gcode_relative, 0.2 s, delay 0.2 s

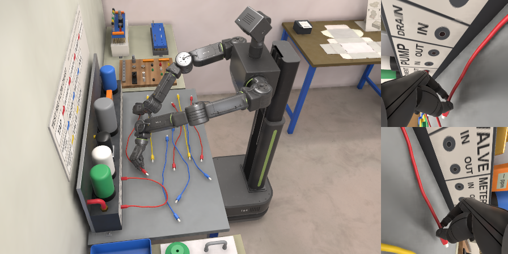R 634 -98 33, -12 -56 -82, 98 -22 0, 0, tips 12 31 105, 14 46 106, 5 37 54, -8 34 49, -18 34 44. L 643 300 33, -33 47 -82, -82 -57 0, 0, tips 13 -31 105, 14 -46 106, 5 -37 54, -8 -34 49, -18 -33 44. Base. Camera 592 1311 1279, -13 -71 -69, -99 14 4

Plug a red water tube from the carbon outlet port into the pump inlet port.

T1 G91 G1 X0.2 Y0.2 Z0.6
T2 G91 G1 X0.0 Y0.3 Z0.4
